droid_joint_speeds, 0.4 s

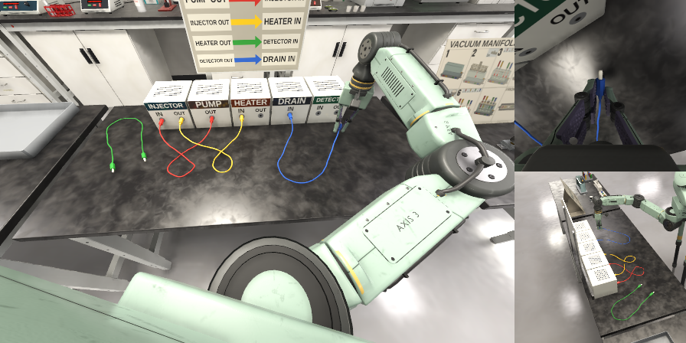R joints 53 101 -82 73 98 -101 32, 807 -160 848, -1 1 -100, -17 -98 -1, 12. Torso joints 530. Base. Head 14 53. Camera 228 18 1252, 59 14 -79, 24 -97 0

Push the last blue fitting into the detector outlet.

[-0.33, 0.01, -0.07, -0.58, -0.09, -0.01, -1.26, 1.00, 0.001, 0.000, 0.000, 0.000, 0.00, 0.00]
